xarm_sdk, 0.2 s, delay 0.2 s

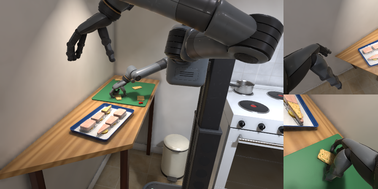R 464 -318 11, -1 1 -100, 95 30 0, 31, tips 17 13 110, 27 79 111, 6 44 75, -13 40 67. L 360 365 465, -1 0 -100, -100 0 1, 96, tips 17 13 122, 29 -106 123, 6 -107 125, -18 -107 121. Base. Camera 127 940 603, 12 -91 -40, -99 -15 5
right.set_servo_cartesian([464.5, -318.1, 10.8, -179.8, -0.6, 107.4])
right.set_gripper_position(278)
right.move_thumb(16.7, 13.4, 109.7)
right.move_index(26.8, 78.6, 110.8)
right.move_middle(5.6, 43.9, 74.6)
right.move_ring(-13.1, 40.0, 66.6)
left.set_servo_cartesian([360.2, 364.9, 464.7, 179.6, 0.1, -90.0])
left.set_gripper_position(850)
left.move_thumb(16.9, 12.6, 122.0)
left.move_index(29.1, -106.0, 123.5)
left.move_middle(5.6, -106.9, 124.6)
left.move_ring(-18.0, -107.0, 121.0)
base.move(0.0, 0.0, 0.0)

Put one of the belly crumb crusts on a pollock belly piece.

right.set_servo_cartesian([464.3, -318.2, 9.7, -179.9, -0.6, 107.4])
right.set_gripper_position(214)
right.move_thumb(17.8, 18.4, 107.6)
right.move_index(26.9, 74.0, 108.6)
right.move_middle(5.6, 43.9, 74.7)
right.move_ring(-13.2, 40.1, 66.4)
left.set_servo_cartesian([360.5, 364.5, 464.7, 179.6, 0.3, -89.9])
